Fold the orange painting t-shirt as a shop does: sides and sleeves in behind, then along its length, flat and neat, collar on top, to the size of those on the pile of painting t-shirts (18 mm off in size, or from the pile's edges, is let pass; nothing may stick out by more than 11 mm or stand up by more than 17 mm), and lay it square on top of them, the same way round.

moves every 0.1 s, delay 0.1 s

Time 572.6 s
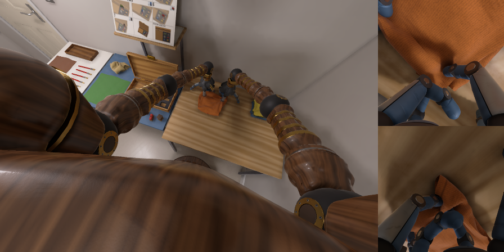C569 R577739410492600503467500406007t500495676i640500661m499521678r526500613e594620316 L540740423508600497468500405022t500519676i474500614m500477679r360500660e474627350 E518569

Rm501495500 Lt500494501m500505500
Rm501495500 Lt500495503
Rm501495500 Lt500495503m500505500
Rm501495499 L499500499t500492499m500505500
Rm501495499 Lt500490497m500505500
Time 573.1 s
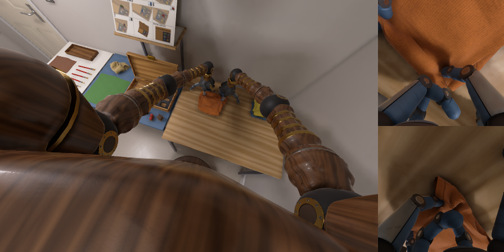C569 R577739411492600503467500406004t500494676i640500661m499518679r526500613e594620317 L541739423508600497467500405013t500513679i474500614m500481680r360500660e474627351 E518569

Rm501494499 Lt500492496m500506499
Lt500494497m500507498
Rm501493499 Lm500509497
Rm501492498
Rm501491497 Lm500510496
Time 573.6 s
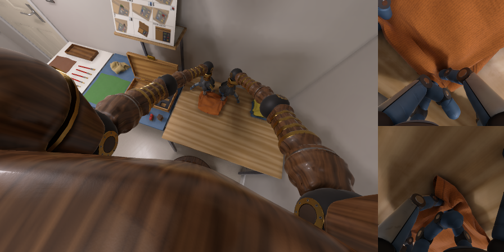C569 R577739411492600502467500406004t500493677i640500661m499516680r526500613e594619317 L541739423508600497468500405004t500507677i474500614m500484681r360500660e474627351 E518569

Rm501490495 Lm500511495
hold
hold
Rm501491496
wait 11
R500496497 L499494497
R500489496 L498486496
R499482495 L498480494
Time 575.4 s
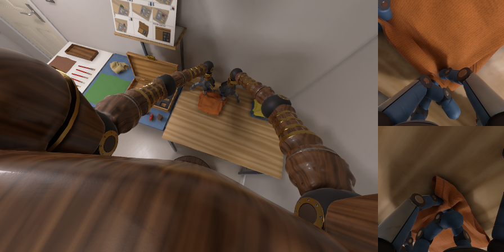C569 R577738410492600503467500406003t500492678i640500661m499514680r526500613e595619316 L540738423508600497467500405003t500508677i474500614m500485681r360500660e473627350 E518569

R498477492 L498477492
R498473490 L497475490
R497472489 L496472489
R496471487500499501500e522491494 L496471487
R495471485501499500500e523491492 L495471485500500500500e480501501
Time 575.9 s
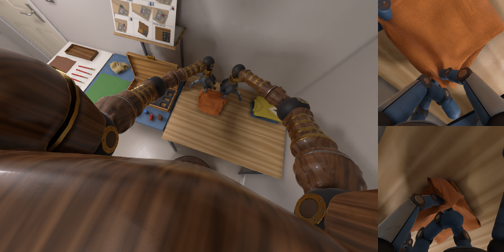C569 R576725406492600504467501405003t500492678i640500661m499514680r526500613e610617311 L539724418508600498468501405003t500508677i474500614m500485681r360500660e459630350 E518569

R495471482501500500500e523492490 L494472482501500499500e478503499
R493472478501500500500 L493472479
R493474476501500500500 L492475476501500500500
R492477477501500500500 L492477476501500500500
R492480477501500500500 L492481476501501500500
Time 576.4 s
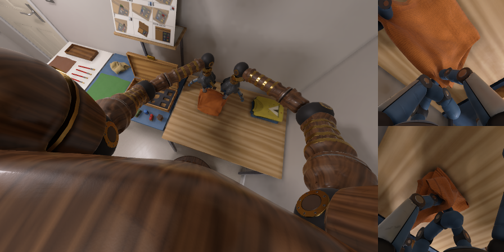C569 R573710395493600507467505406003t500492678i640500661m499514680r526500613e626613303 L536709408509600501468504405003t500508677i474500614m500485681r360500660e445635347 E518569

R492484477501500500500 L492484477501501500500
R493487477 L493487478500500500500e487505494
R493489479500500500500 L493489480500500500500e489504495
R494491482 L494491482500500500500e492504494
R495494485500500499500 L495494485500500500500
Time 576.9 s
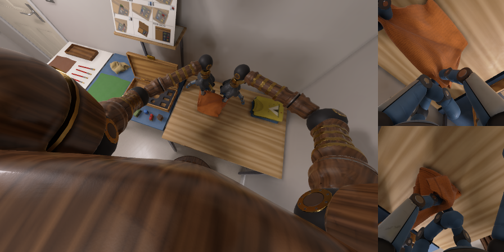C569 R569702384494599510467507406003t500491678i640500661m499514680r526500613e634612296 L532701397510599504467507406003t500508677i474500614m500485681r360500660e435639342 E518569

R497497492 L497497491500500500500
R499499497500499500500
hold
hold
hold
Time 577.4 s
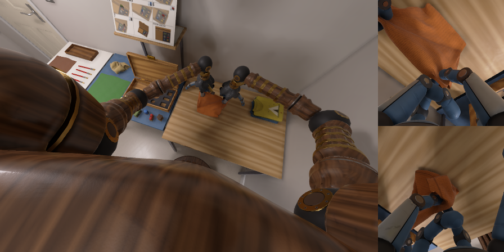C569 R568701381494599510468507406003t500491678i640500661m499514680r526500613e636612294 L531701394510599504468507406003t500508677i474500614m500485681r360500660e433641340 E518569

hold
hold
R499499500
hold
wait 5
R502502504 L501502504
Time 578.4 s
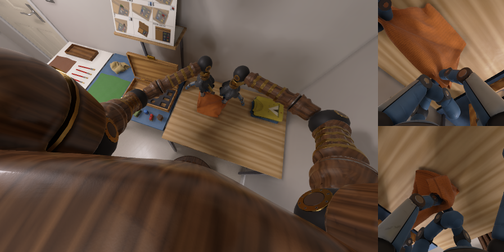C569 R568701381494599510468507406003t500491678i640500661m499514680r526500613e636612294 L531701394510599503468507406003t500508677i474500614m500485681r360500660e433641340 E518569

R504506510 L503506510
R504508515499500501500e490498512 L505508515499500500500
R505510518 L506509517
R507511520499501500500 L506511520499500500500
R507513521499500500500 L506513521499500501500
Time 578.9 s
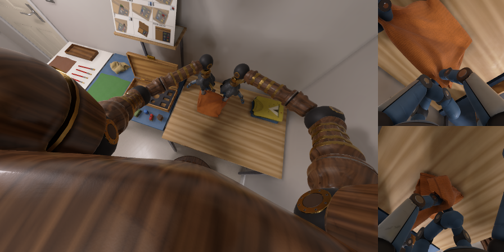C569 R570706389493599508468506405003t500491678i640500661m499514680r526500613e632612298 L534705401510599502467505406003t500508677i474500614m500485681r360500660e437639343 E518569

R507515522499500500500 L507515522499500501500
R507518522499500500500 L508518522499500500500
R507521522499500501500 L507521522499500500500e526486512
R507523522499500501500 L507523521499500500500e529485512
R507524519499500500500 L506525520499500500500
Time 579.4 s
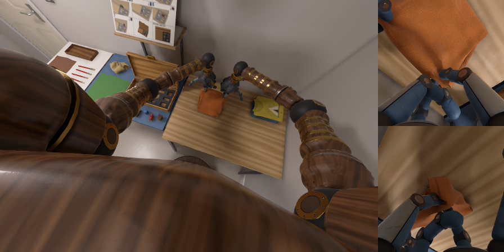C569 R574716402492600504468501405003t500491678i640500661m499514680r526500613e621614306 L538716414508600498467501405003t500508677i474500614m500485681r360500660e449633349 E518569

R506525516 L505526517
R504525513 L504525513
R503524510 L503524509
R503522508 L502522506
R502520505 L501520504
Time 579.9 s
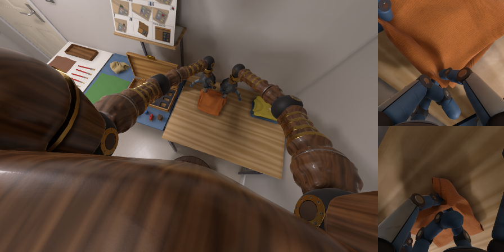C569 R577730410491600503468500405003t500491678i640500661m499514680r526500613e604617313 L540730422508600496467499406003t500508677i474500614m500485681r360500660e465628351 E518569

R501517503 L501517503
R501513501 L500513502
R500506499 L500506500
hold
hold
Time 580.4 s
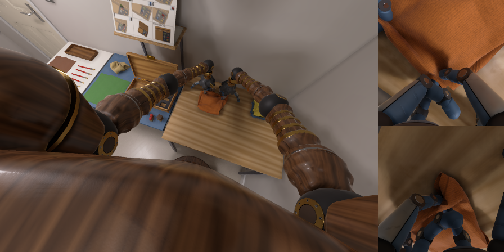C569 R578738412492600503468500405003t500491678i640500661m499514680r526500613e593619316 L541738424508600497467500406003t500508677i474500614m500485681r360500660e475625350 E518569

hold
hold
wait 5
Lt500510502m500495500
hold
Lt500510502m500495500
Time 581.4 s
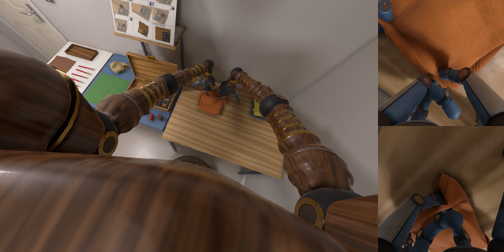C569 R578738412492600503468501405003t500491678i640500661m499514680r526500613e593619317 L541738424508600497467500406005t500509677i474500614m500485680r360500660e475626350 E518569

Lt500510501m500495500
Lt500510501m500495500
Lt500510501m500495500
Lt500510501m500495500
Lt500507500m500495500
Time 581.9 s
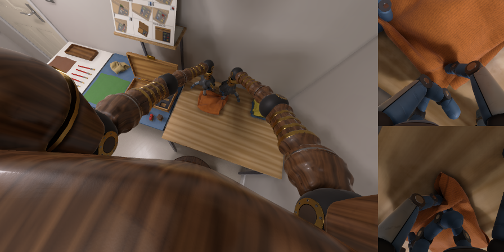C569 R578738412492600503468501405003t500491678i640500661m499514680r526500613e593619316 L541738424508600497467500406029t500526679i474500614m500477680r360500660e475626350 E518569

Lt500503499m500495500
Lt500499498m500495500
Lt500497497m500495499
Lt500499499m500496499
Lt500503501
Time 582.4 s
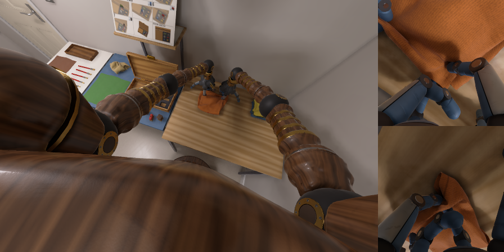C569 R578738412492600503468501405003t500491678i640500661m499514680r526500613e593619316 L541738424508600497467500406040t500530677i474500614m500470680r360500660e475626350 E518569

L498496498t500503502
L497493499
L496489500
L495485500
L494484500
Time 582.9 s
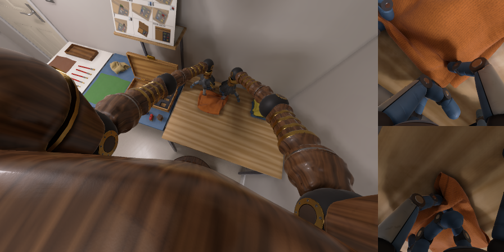C569 R578738412492600503468501405003t500491678i640500661m499514680r526500613e593619316 L540735425508600497467500405045t500532679i474500614m500468679r360500660e472626351 E518569

L495484501
L496486501
L497487500
L497491499
hold
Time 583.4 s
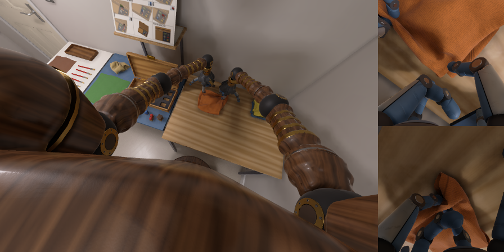C569 R578738412492600503468501405003t500491678i640500661m499514680r526500613e593619316 L538728426508600497467500405045t500532679i474500614m500468679r360500660e466626352 E518569

hold
hold
L499498499
hold
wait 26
L500502501
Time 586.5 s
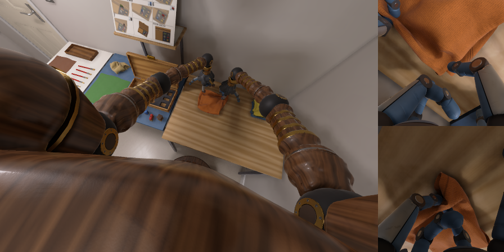C569 R578738412492600503468501405003t500491678i640500661m499514680r526500613e593619316 L538727426508600497467500406045t500532679i474500614m500468679r360500660e466626352 E518569

L501507503
R500498497 L502511504
L502513505
L501511504
L501507503
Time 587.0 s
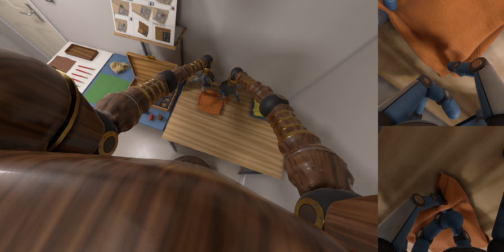C569 R578738412492600503468501405003t500491678i640500661m499514680r526500613e593619316 L539733429509600497467500406045t500532679i474500614m500468679r360500660e475623352 E518569

L499505501e553476496
L499501497e547478494
L499499493e524489496
hold
hold
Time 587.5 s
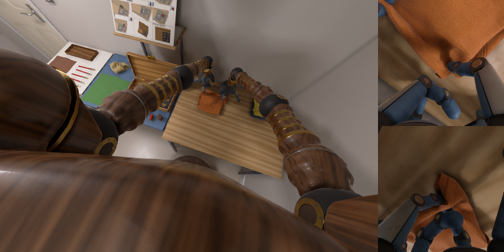C569 R577738412492600503468501405003t500491678i640500661m499514680r526500613e592619317 L539736431508600497467500406045t500532679i474500614m500468679r360500660e493614351 E518569

hold
hold
L497496494
hold
hold
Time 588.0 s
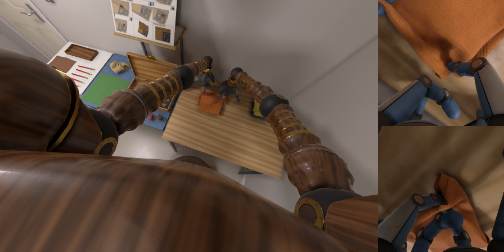C569 R578738412492600503468501405003t500491678i640500661m499514680r526500613e593619316 L540736431508600497467500406045t500532679i474500614m500468679r360500660e494614351 E518569

hold
L497497494
L497498493
hold
hold
hold
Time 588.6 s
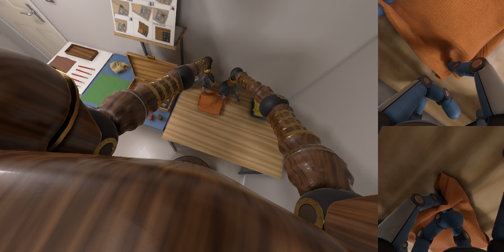C569 R578738412492600503468501405003t500491678i640500661m499514680r526500613e593619316 L540737431508600497467500406045t500532679i474500614m500468679r360500660e495614350 E518569

Lt500492500m500505500e480510504
Lt500492501
Lt500492500m500505500
Lt500492500m500505500
Lt500492500m500505500
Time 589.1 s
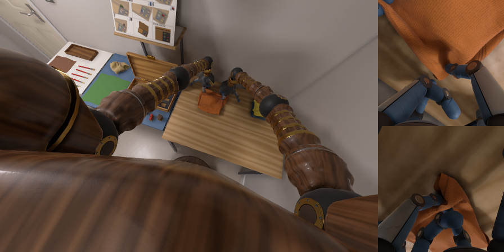C569 R578738412492600503468501405003t500491678i640500661m499514680r526500613e593619316 L540737431508600497467500406033t500525679i474500614m500472679r360500660e489616351 E518569

Lt500493500m500505500
Lt500492499m500505500
Lt500489497m500505500
Lt500488496m500505500
Lt500492496m500505500
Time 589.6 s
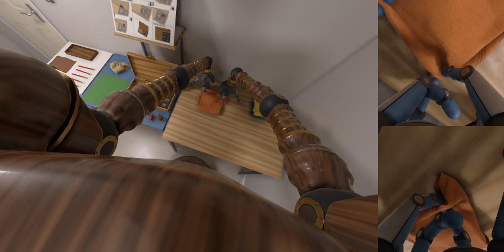C569 R578738412492600503468501405003t500491678i640500661m499514680r526500613e593619316 L540737431508600497467500406013t500512679i474500614m500479680r360500660e489616351 E518569

Lm500505499
Lt500498498m500506499
Lm500507498
Lm500507498
Lm500508497
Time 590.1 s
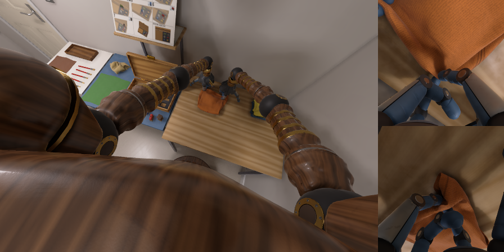C569 R578738412492600503468501405003t500491678i640500661m499514680r526500613e593619316 L540737431508600497467500406000t500505675i474500614m500485680r360500660e489616351 E518569

Lm500509496e511496498
Le517493496
hold
hold
hold
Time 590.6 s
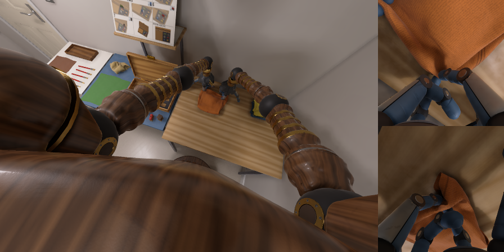C569 R578738412492600503468501405003t500491678i640500661m499514680r526500613e593619316 L540737431508600497467500406000t500506676i474500614m500487680r360500660e494614350 E518569

R499497497
R499493497 L497492496e480509506
R499488496 L497486495e457517510
R498484495 L495481493e452517509
R497481493e515493499 L495478490500500500500
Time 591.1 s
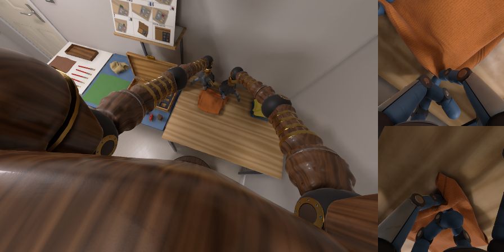C569 R577736412492600504468501405003t500491678i640500661m499514680r526500613e596619315 L539735431508600497467500405000t500506676i474500614m500487680r360500660e482618353 E518569

R497478491 L496476489
R498476490 L497474489
R497477487 L496473486
R496477486 L495472484500500499500
R495477484501500500500 L494473482501500499500
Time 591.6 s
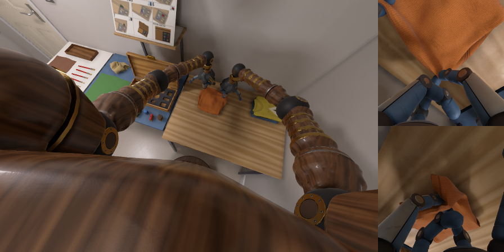C569 R576725407492600504468501405003t500491678i640500661m499514680r526500613e611616311 L537722426508600498468501405000t500506676i474500614m500487680r360500660e461625354 E518569

R494479482 L494476481e477503498
R494482483501500500500 L494479481501500500500
R496485486501500500500e512495495 L495482484
R498491491 L497490490500501500500
L499496496
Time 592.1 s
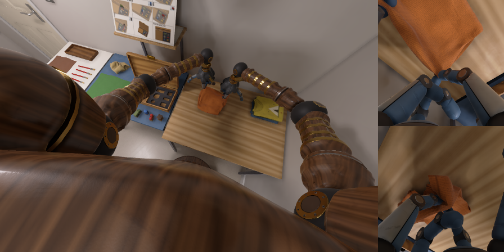C569 R573714399493600507468504406003t500491678i640500661m499514680r526500613e623614305 L535709417509600501468504405000t500506676i474500614m500487680r360500660e446629352 E518569

hold
hold
R499499498
hold
L500499498
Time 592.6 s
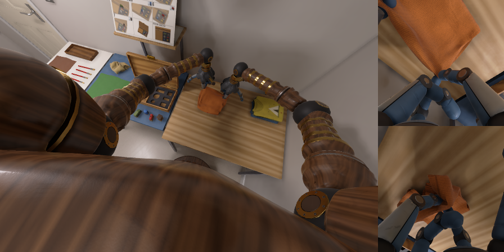C569 R573714398493600506468504405003t500491678i640500661m499514680r526500613e624613304 L534708416509600501467503406000t500506676i474500614m500487680r360500660e445629352 E518569

L501500498
hold
hold
hold
R498494495 L498494494
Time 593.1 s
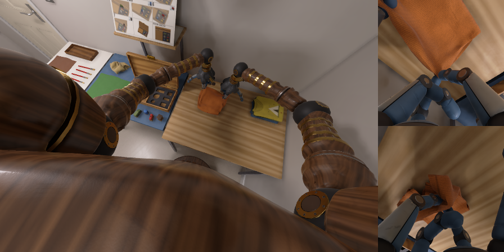C569 R573714398493600506468504405003t500491678i640500661m499514680r526500613e624613304 L535709416509600501467503406000t500506676i474500614m500487680r360500660e445629352 E518569

R497490490 L496489488
R496488486 L495486484
R496487484501500500500 L495486482
R495487484 L494486481500500499500
R494488483 L494487480
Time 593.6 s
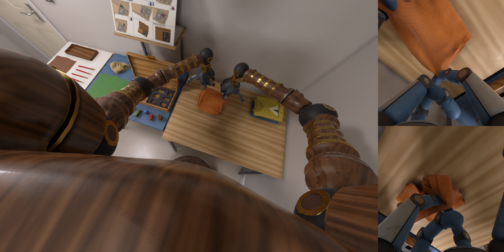C569 R572708393493599508468505406003t500491678i640500661m499514680r526500613e628613301 L533703409509600501467504406000t500506676i474500614m500487680r360500660e440631350 E518569

R493489481500500499500 L493488478500500500500e488504495
R494490479 L493488476e488504495
R493492477500500500500 L492490474e488506492
R492493476 L491492472500500500500e488509489
R491495474500500500500 L491494469e488510487
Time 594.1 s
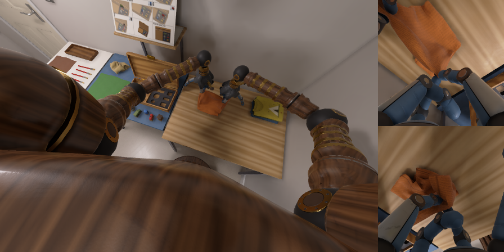C569 R568703382494599509468506406003t500491678i640500661m499514680r526500613e634612295 L529697397510599502468505406000t500506676i474500614m500487680r360500660e432635345 E518569

R491496473 L490495467500500500500e488511486
R491496472500500500500 L489496466e488512484
R490497470 L489496465500500500500e488512483
R490499469501500500500 L488498463501500500500e487512481
R489501467 L487501461
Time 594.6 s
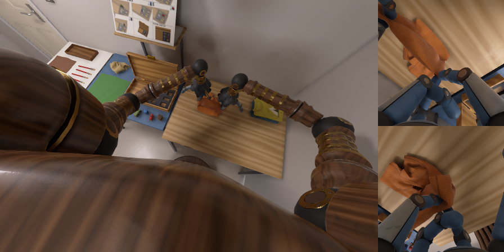C569 R563702367494599510467507406003t500491678i640500661m499514680r526500613e639615288 L523694379511599504468507406000t500506676i474500614m500487680r360500660e423643335 E518569

R489506465 L487507460
R489511464500499499500 L486514459
R488516464 L486519459500501501500e484512472
R488519465500500500500 L487522460e482508474
R489520467500500500500 L488523463500500500500e483507477
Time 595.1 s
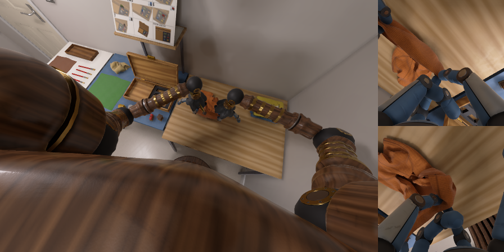C569 R557707349494599511468509406003t500491678i640500661m499514680r526500613e642620279 L516701357511599505467509406000t500506676i474500614m500487680r360500660e414651319 E518569

R491519471 L489522467e484505480
R492520474501500499500 L490523471500500500500e485502484
R492521476 L491525473
R492521478 L491525476500500500500
R493520480500500500500 L492524478501500500500
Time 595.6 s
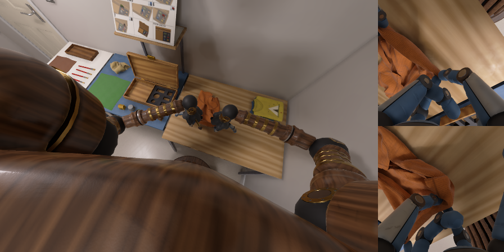C569 R552719334495599513468510406003t500491678i640500661m499514680r526500613e642627271 L511714341512599506468510406000t500506676i474500614m500487680r360500660e404653308 E518569

R494519482 L493522480
R495517484 L494519482
R496515485 L495517484
R496513486 L496516485
R496512488 L496514487
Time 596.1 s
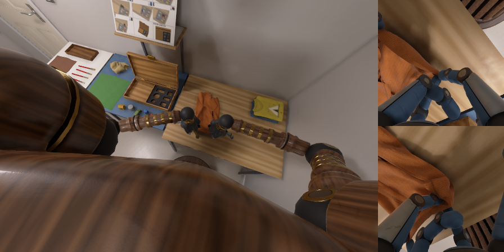C569 R550729325495599513468510406003t500491678i640500661m499514680r526500613e640632267 L508726331512599507468511406000t500506676i474500614m500487680r360500660e398652304 E518569

R497511489 L496513488
R497510490 L496512490
R497508492 L497510492
R497507492 L498509493
R498506494 L498507494
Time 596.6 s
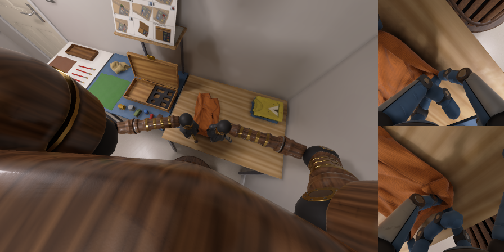C569 R548735320495599513468510406003t500491678i640500661m499514680r526500613e639634265 L506733326512599507468511406000t500506676i474500614m500487680r360500660e396652302 E518569

R499503497 L498504495
R500501498
hold
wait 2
R500499499501500500500
hold
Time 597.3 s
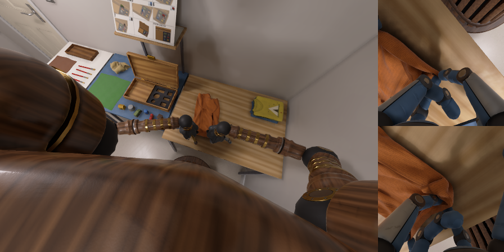C569 R548736319495599513468510406003t500491678i640500661m499514680r526500613e638635264 L506735325512599507468511406000t500506676i474500614m500487680r360500660e396652302 E518569

L500500500
hold
hold
hold
Lt500510502m500495500
hold
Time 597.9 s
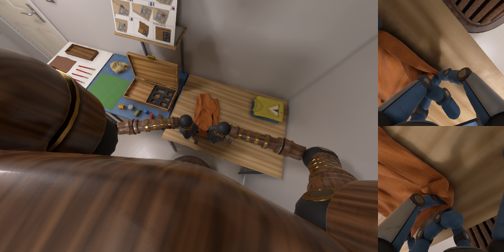C569 R548736319495599513468511406003t500491678i640500661m499514680r526500613e639635264 L506735325512599507468511406000t500506676i474500614m500487680r360500660e396652302 E518569

Lt500510502
Lt500510502m500495501
Lt500510501m500495500
Lt500510501m500495500
Lt500510501m500495500
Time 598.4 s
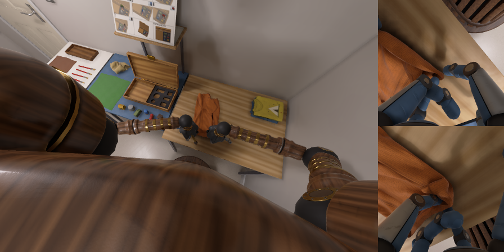C569 R548736319495599513468511406003t500491678i640500661m499514680r526500613e639635264 L506735325512599507468511406022t500522679i474500614m500480680r360500660e396652302 E518569

Lt500510500m500495500
Lt500506500m500495500
Lt500501498m500495500
Lt500498498m500495500
Lt500499499m500495500
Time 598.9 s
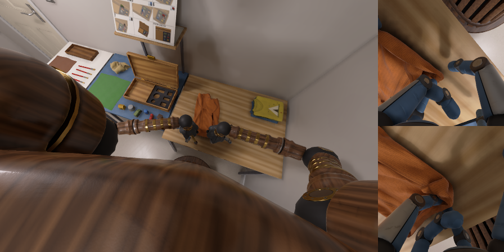C569 R548736319495599513468511406003t500491678i640500661m499514680r526500613e639635264 L506735325512599507468511406041t500533678i474500614m500473679r360500660e396652302 E518569

Lt500503501m500495499
Rt500490502m501505500 Lm500495500
Lt500502501
Rt500490502
Rt500490501m500505500 Lm500499500
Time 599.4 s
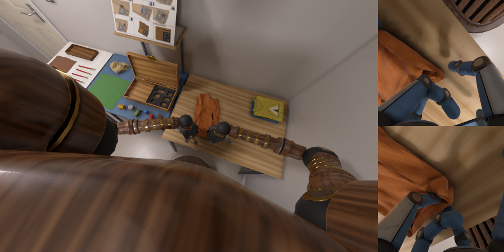C569 R548736319495599513468511406013t500485679i640500661m500516680r526500613e639635264 L506735325512599507468511406049t500535678i474500614m500466679r360500660e396652302 E518569

Rt500490501m500505500
Rt500490501m500505500
Rt500490501m500505500
Rt500490500m500505500
Rt500494500m500505500
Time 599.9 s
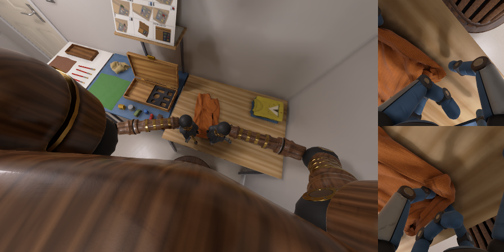C569 R548736319495599513468511406035t500469681i640500661m500523680r526500613e639635264 L506735325512599507468511406050t500535679i474500614m500465679r360500660e396652302 E518569

Rt500499499m500505500
Rt500503498m500505500
Rt500502498m500505500
Rt500500499m500505499
Rm500504499
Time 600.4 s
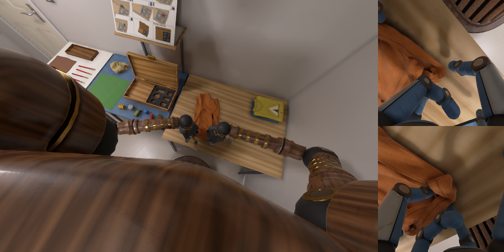C569 R548736319495599513468511406045t500466679i640500661m500531680r526500613e639635264 L506735325512599507468511406050t500535679i474500614m500465679r360500660e396652302 E518569

hold
R500501500
R500501501
hold
hold
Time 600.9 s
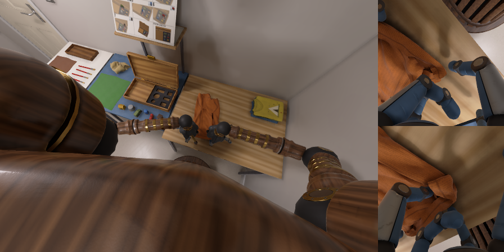C569 R548736320495599513468511406050t500465679i640500661m500534679r526500613e638635264 L506735325512599507468511406050t500535679i474500614m500465679r360500660e396652302 E518569

hold
R500499498 L500499499
R499497495499500500500 L499497498
R498495491 L499493496499500501500
R497492490499501501500 L498490496
R498489491498501501500 L498488497499500500500
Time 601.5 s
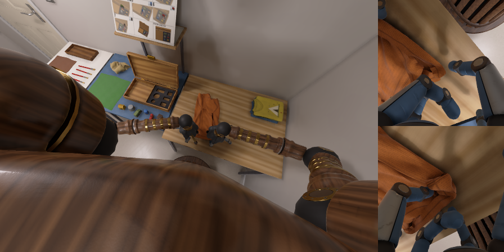C569 R547735317495599512468510406050t500465679i640500661m500534679r526500613e639635264 L506733324511599506468509406050t500535679i474500614m500465679r360500660e396652302 E518569

R499489493 L498489498499500500500
Re500500499 L499494499
hold
hold
hold
